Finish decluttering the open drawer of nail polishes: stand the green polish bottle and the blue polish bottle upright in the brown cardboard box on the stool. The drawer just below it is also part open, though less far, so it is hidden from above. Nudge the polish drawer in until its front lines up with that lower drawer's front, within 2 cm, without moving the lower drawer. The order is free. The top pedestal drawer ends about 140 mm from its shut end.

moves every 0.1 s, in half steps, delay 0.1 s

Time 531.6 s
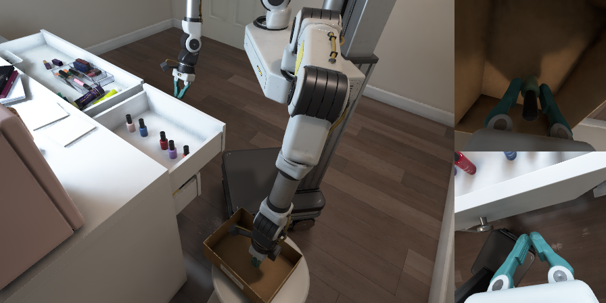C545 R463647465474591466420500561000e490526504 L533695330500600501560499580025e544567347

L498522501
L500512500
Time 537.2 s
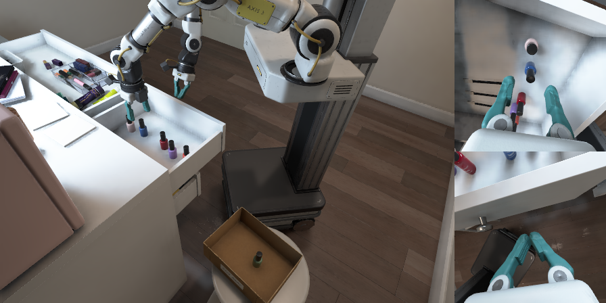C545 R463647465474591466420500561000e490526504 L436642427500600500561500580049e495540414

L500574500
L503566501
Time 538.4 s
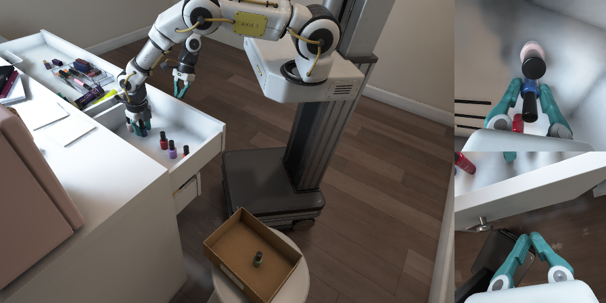C545 R463647465475591466420500561000e490526504 L436658427500600500561500580026e492552415

hold
L503496501
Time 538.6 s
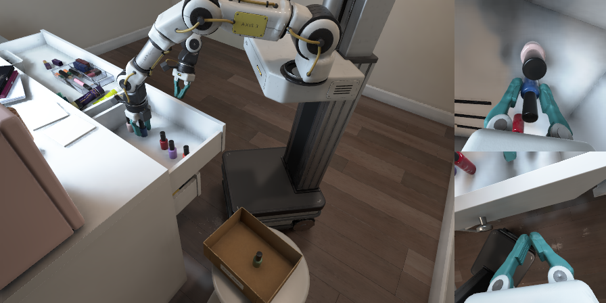C545 R463647465475591466420500561000e490526504 L435658427500600500560500580025e492552415

L503488501
L502474499
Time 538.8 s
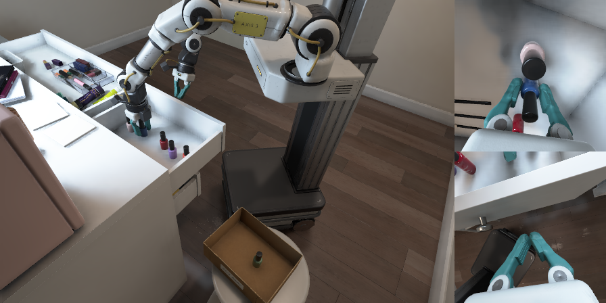C545 R463647465475591466420500561000e490526504 L436657428500600500561500580025e492551415

L502450499
L502430499
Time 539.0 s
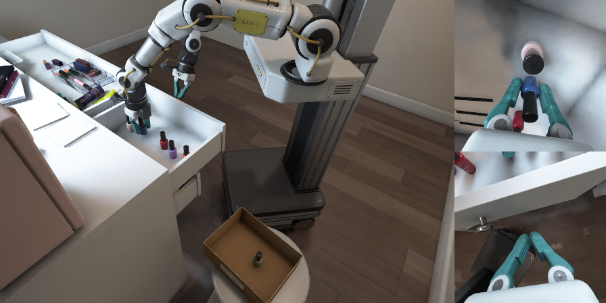C545 R463647465475591466420500561000e490526504 L436653427499600500561500580025e493548415

L503418501
L503420501
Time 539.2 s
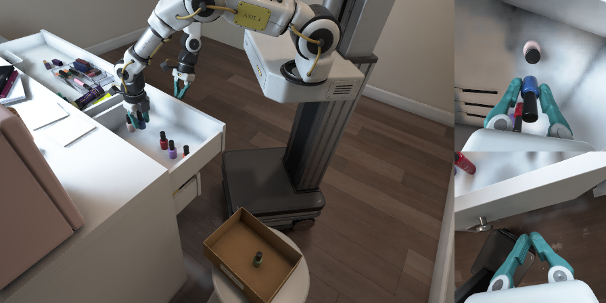C545 R463647465475591466420500561000e490526504 L436645427499600500561500580025e494542414

L503438501
L502460499
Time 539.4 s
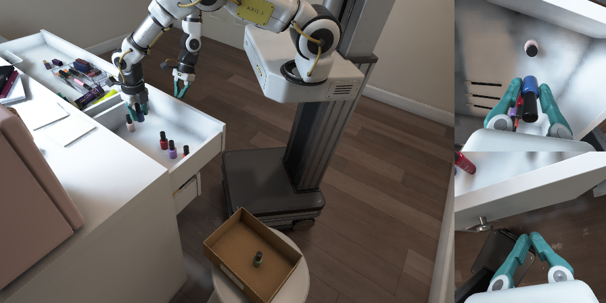C545 R463647465475591466420500561000e490526504 L436640428499600500560501580025e495539414

L500480500
hold
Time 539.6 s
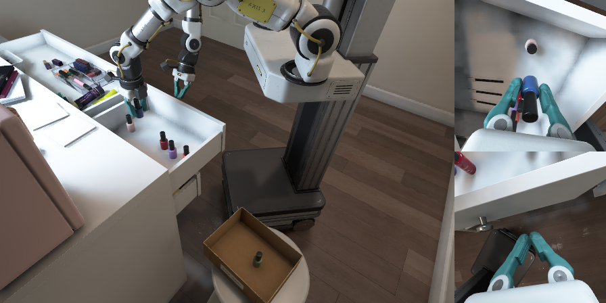C545 R463647465475591466420500561000e490526504 L436636427500600500560500580025e497536414

L503496501
hold
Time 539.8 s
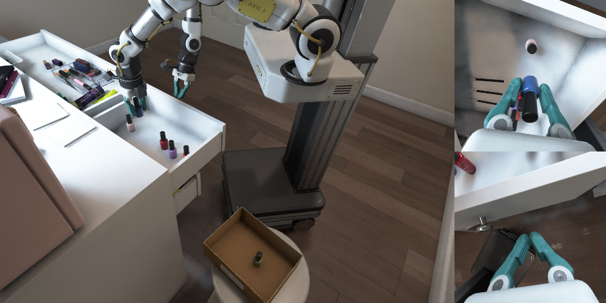C545 R463647465475591466420500561000e490526504 L436636427500600500560500580025e497536414

hold
L511496491
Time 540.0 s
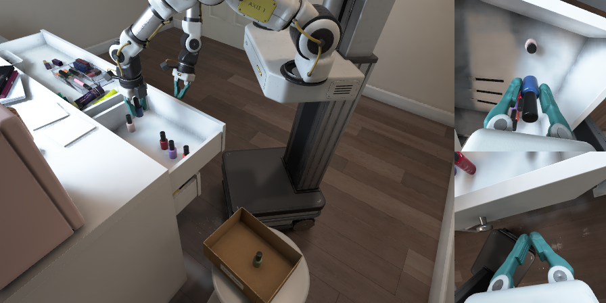C545 R463647465475591466420500561000e490526504 L436636427500600500560500580025e497536414

L523494477
L543490455
